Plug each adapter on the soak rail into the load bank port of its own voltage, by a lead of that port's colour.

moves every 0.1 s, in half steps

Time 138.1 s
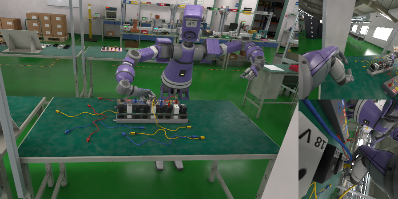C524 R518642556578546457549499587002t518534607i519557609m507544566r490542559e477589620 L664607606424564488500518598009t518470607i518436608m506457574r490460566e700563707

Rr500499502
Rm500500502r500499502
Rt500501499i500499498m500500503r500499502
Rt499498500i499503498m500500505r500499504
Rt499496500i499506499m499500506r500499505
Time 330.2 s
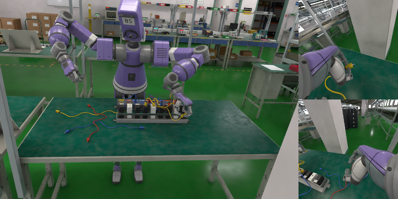C524 R414606540562577512515503401009t517530607i518564608m506544574r490540566e367536623 L556639519497597477413509548002t518466606i518443608m507455563r490457556e586567591

L490424499498528482500t501491496
L490436499497530481500t501492496
L490446499497528481500
L490456499495526482500
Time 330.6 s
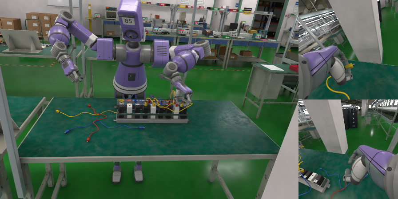C524 R414606540562577512515503401009t517530607i518564608m506544574r490540566e367536623 L554625519506597475428521566002t518466606i519443608m507455563r490457556e587560596

L490462499495526482500
L492474498496522486500
L494482499495518489500
L496488501497512492500
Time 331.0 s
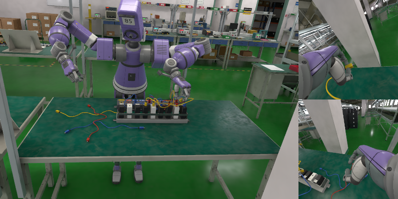C524 R414606540562577512515503401009t517530607i518564608m506544574r490540566e367536623 L552618519512595470443532576002t518466606i519443608m507455563r490457556e588558599

L497492499499506496500
hold
hold
hold
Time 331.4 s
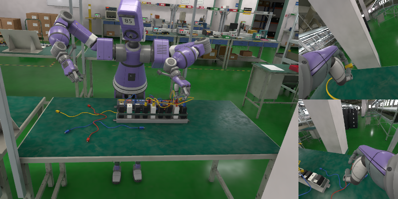C524 R414606540562577512515503401009t517530607i518564608m506544574r490540566e367536623 L552617519513594469446533577002t518466606i519443608m507455563r490457556e588557599

hold
B496499498
B488496494
B478493489
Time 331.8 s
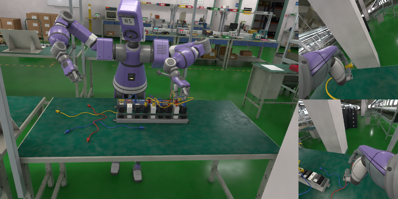C524 R413606542562577512514504401009t517530607i518564608m506544574r490540566e366536626 L550618519513594469446533578002t518466606i519443608m507455563r490457556e586557600

B469490484
B460488480
L499498503499500498500 B453486476
B447484473
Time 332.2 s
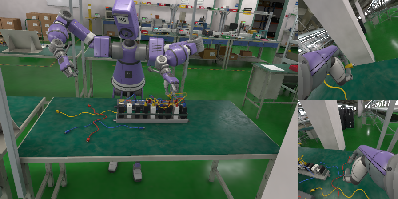C524 R400606563563577508508504400009t517530607i518564608m506544574r490540566e358536649 L536617532512594468451533581002t518466606i519443608m507455563r490457556e577557610

B443482470
B439481468
B437481468
B437482468
